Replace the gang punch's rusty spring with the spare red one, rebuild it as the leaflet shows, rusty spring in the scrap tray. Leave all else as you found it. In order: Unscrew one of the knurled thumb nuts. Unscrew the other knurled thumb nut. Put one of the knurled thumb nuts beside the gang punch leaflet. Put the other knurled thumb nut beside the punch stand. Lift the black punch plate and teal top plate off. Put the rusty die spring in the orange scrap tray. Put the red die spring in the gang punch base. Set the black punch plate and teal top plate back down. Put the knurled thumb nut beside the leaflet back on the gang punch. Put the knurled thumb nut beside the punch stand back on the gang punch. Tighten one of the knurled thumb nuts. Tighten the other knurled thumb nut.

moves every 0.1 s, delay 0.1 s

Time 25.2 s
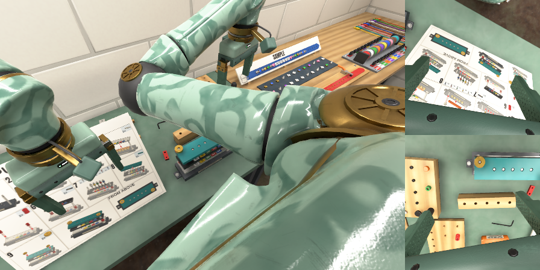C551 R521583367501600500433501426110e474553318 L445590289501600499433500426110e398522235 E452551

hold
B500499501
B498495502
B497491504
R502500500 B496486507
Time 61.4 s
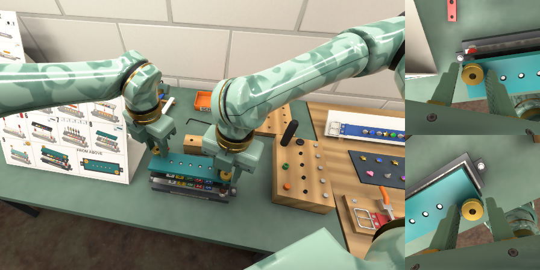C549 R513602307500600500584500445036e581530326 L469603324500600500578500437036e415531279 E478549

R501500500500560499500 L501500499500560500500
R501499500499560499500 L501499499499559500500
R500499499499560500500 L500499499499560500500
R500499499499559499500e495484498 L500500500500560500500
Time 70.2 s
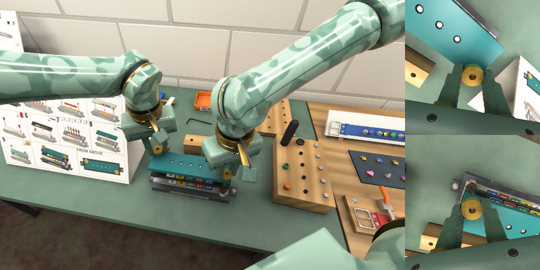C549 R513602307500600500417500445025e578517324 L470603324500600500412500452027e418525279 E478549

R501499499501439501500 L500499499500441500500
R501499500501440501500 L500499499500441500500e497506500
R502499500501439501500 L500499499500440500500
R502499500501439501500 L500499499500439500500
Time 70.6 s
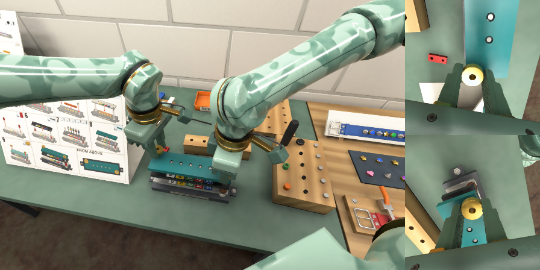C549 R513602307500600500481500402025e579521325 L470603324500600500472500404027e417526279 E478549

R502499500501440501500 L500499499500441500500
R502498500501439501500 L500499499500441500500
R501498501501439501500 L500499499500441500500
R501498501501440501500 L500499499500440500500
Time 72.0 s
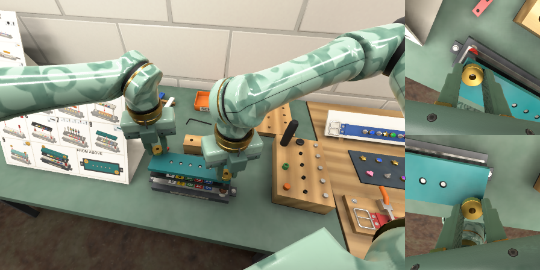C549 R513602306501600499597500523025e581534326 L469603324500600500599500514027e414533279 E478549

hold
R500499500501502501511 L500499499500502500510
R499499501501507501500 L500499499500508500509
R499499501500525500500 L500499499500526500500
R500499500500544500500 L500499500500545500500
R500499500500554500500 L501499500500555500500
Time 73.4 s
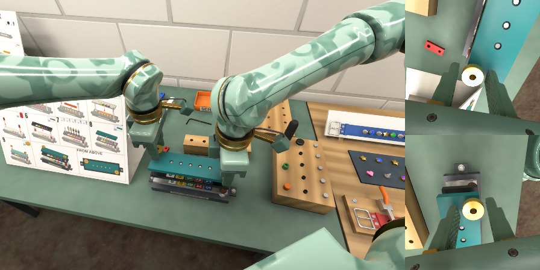C549 R513602307500600500477500403036e579522325 L470603324500600500467500405036e417526279 E478549

R500499499499560500500 L500499499499560500500
R501499499499560500500 L500499499500560500500
R501499500499555499464 L500499500500555500464
R500500500500534499500 L500499500500534500500
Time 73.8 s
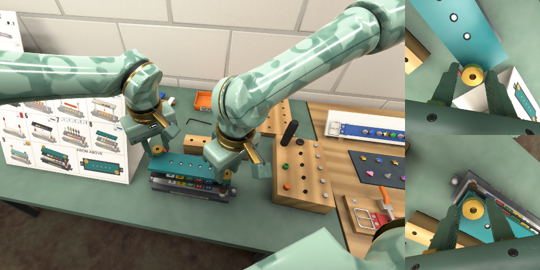C549 R513602307499600500414499448036e578517324 L469603324500600500410500457036e417525279 E478549

R500500500500513500500 L500500500500513500500
R501500500
R501500500500495500500 L500500499500496500500
R501500500500474500500 L500500499500475500500
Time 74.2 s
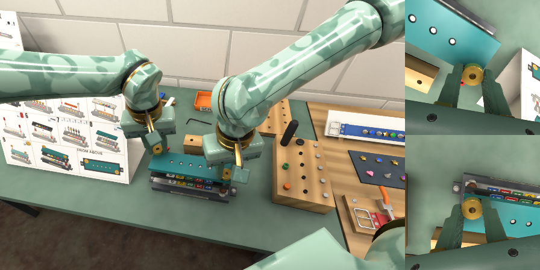C549 R513602307499600500403499477025e577515324 L470603324500600500401500487026e418524279 E478549

R501500500501452500500 L500500499500452500500
R501500500501442501500 L500500499500441500500
R501500500501439501500 L500500499500440500500
R501499500501439501500 L500500499500441500500e496508500
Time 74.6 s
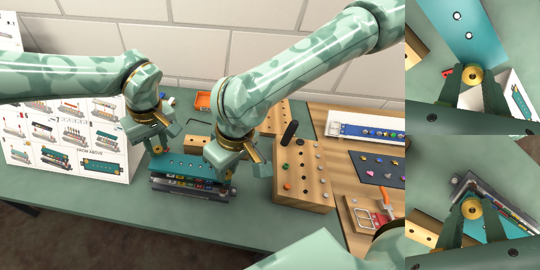C549 R513602307500600500439500420025e579520325 L470603324500600500433500426026e417525279 E478549

R501499500501439501500 L500500499500440500500
R501500500501440501500 L501500499500441500500
R501500500501439501500 L501500500500441500500
R501500500501439501500 L500500500501440500500
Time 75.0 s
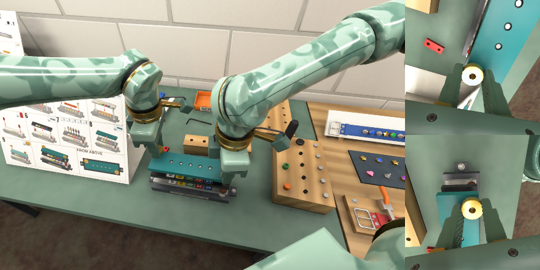C549 R513601307499600500513500401025e580525325 L470602324500600500504500400026e416528279 E478549

R501499500502440501500 L500500499501440500500
R501498500502440501500 L501499499500440499500
R500498500501440500500 L501498500500441499500
R500497500501441500500 L500497500500441500500
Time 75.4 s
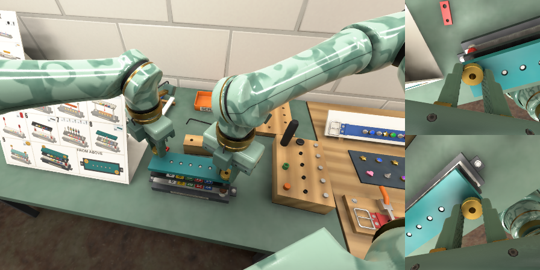C549 R513601307499600500592501460025e582531326 L470602324500600500588500452026e415531279 E478549

R500496500501445501500 L500497500500445500500
R500497500501465501500 L500498499500465500500
L500499499500487500500
R500499499500498500500
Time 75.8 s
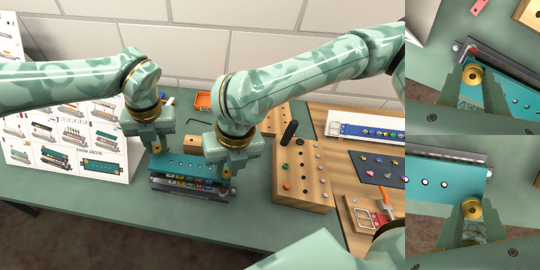C549 R513600307499600500598500522025e582534326 L469602324500600500599500512026e414532279 E478549

hold
hold
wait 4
L500498499
hold
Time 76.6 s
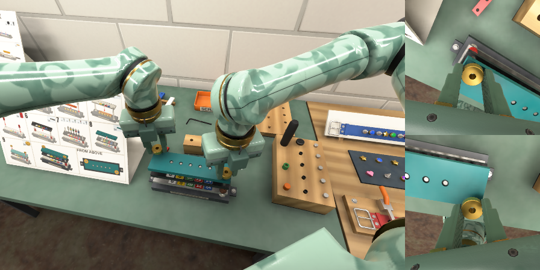C549 R513600307499600500597500523025e582534326 L470601324500600500599500514026e414532279 E478549

hold
hold
R501489501 L500491499500499500500
R503481503 L498482497500495500500
R510486509500499501500 L493485492500484500500
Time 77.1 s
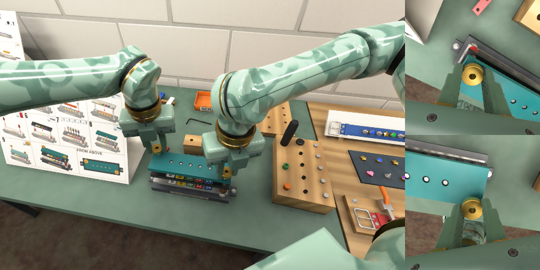C549 R513597307499600500597501523025e584531325 L469599324500600500599500515026e414529278 E478549

R519497517500497500500 L488494487500473500500
R530509528500496500500 L483504483500461500500
R537518535500496500500 L479511480500453500500
R540525537501495500500 L477515478500450500500
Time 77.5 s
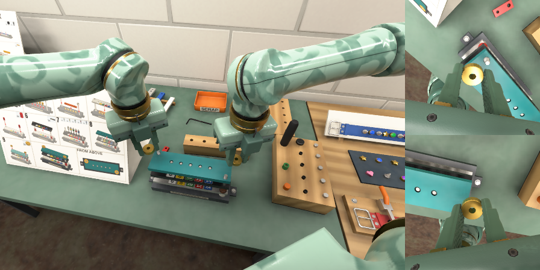C549 R521597315499600500596501527025e594534320 L465597319500600500586500551026e407530276 E478549

R538531535501495499500 L476516477500449500500
R528542526501497499500e517516487 L477523478499450500500
R517551516e505517495 L479531480499453500500
R508550508501499500500e498518500 L484542485500465500500
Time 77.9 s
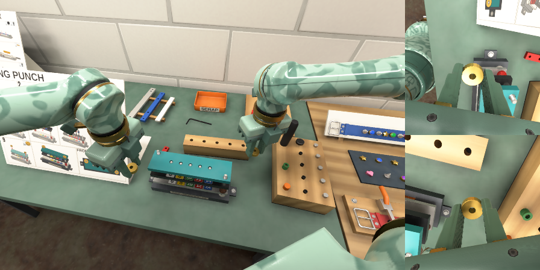C549 R537614330500600499594501533025e606544312 L453607308500600500519500598026e393541267 E478549

R502543502e494517503 L491549491500479500500
R500531500 L496547496500491500500
R499518499 L499537499
R499508499501500500500 L500525500
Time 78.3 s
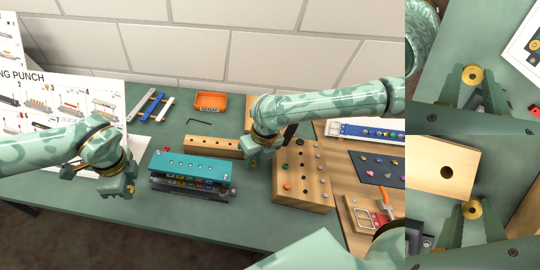C549 R538630331500600500594500534025e604549313 L450627305500600500492500600026e393554265 E478549

L500514499
hold
hold
R500500500500500500500 L500500500
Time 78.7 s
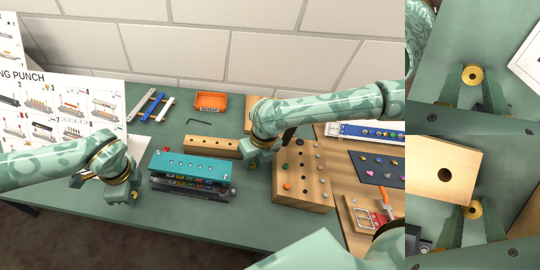C549 R538631331500600501594500534025e604549313 L450632305500600500492500600026e393556265 E478549

hold
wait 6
R500500500500500500513 L500500500500500500517
hold
hold
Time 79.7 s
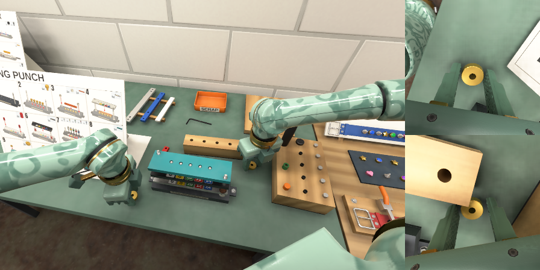C549 R538631331500600501594500534038e604549313 L450632305500600500492500600043e393556265 E478549

hold
hold
R500492499 L500493499
R500481499 L501485499
R500474499 L501472499
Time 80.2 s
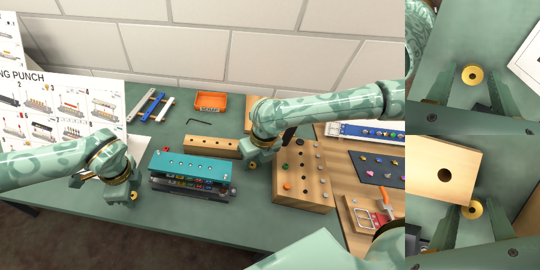C549 R538630331500600501594500534038e604549313 L450631305500600500492500600043e393556264 E478549

R499474499500500501500 L500458500
R499482500 L502449500
R500492500 L505445500500500500536
L515450503500502500500
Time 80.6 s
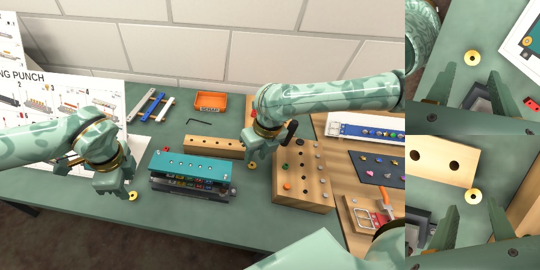C549 R538620331499600501594501534038e606545312 L450615305500600500492500600043e391546265 E478549

L526460506499505500500
L539473509499507500500
L550486511500509500500
L555494513500510500500
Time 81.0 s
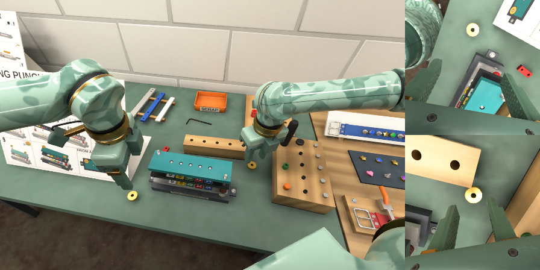C549 R538620331499600501594501534038e606545312 L464597308500600500500500600079e403535274 E478549

L556498513500510500500
L549502511500509500500
L540505509501507500500
L527509506501505499500
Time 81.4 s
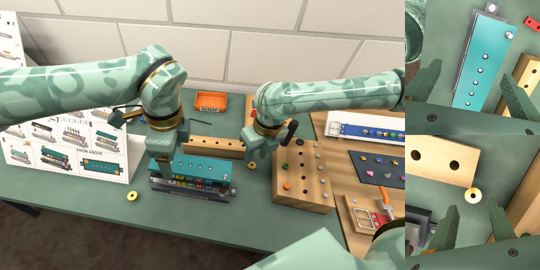C549 R538620331499600501594501534038e606545312 L483596313499600499513501599079e419535281 E478549

L514513503
L505512501
hold
hold
